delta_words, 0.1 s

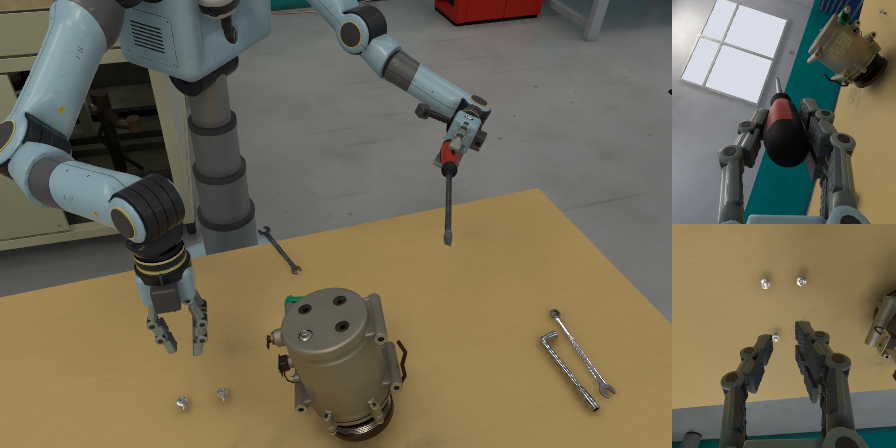R -210 646 484, 4 99 -10, 98 -2 22, 23. L 217 571 853, -36 -14 -92, -27 96 -4, 30. Camera 824, 1 65 76, 100 -1 0

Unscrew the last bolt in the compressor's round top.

R right 26 up 36 tipnear 1 cw 25 tipright 6 L right 0 tipaway 0 close 29
